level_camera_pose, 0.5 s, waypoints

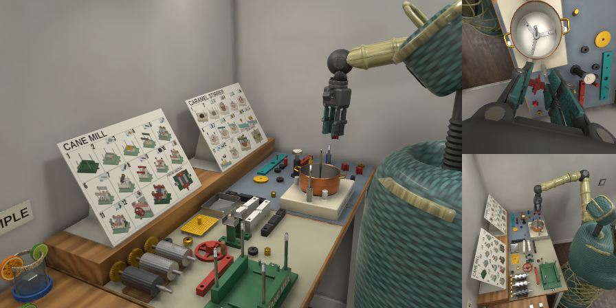R 348 394 1310, -5 100 -4, -52 1 85, 31. Base. Camera 632, -1 34 94, 100 3 0
R587599577495600496448501585031 B500500500

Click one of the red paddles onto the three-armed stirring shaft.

R580616565494600496446500584000
